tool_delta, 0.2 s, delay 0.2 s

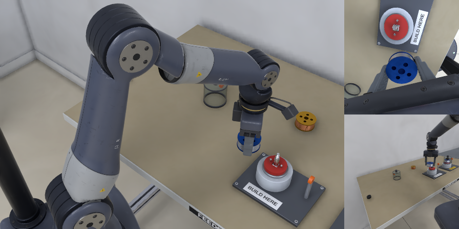R 161 761 694, 0 100 1, -22 1 -98, 57. Base. Camera 891, -3 69 72, 100 4 0

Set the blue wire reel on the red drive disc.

R571507490500501475490 B500500500
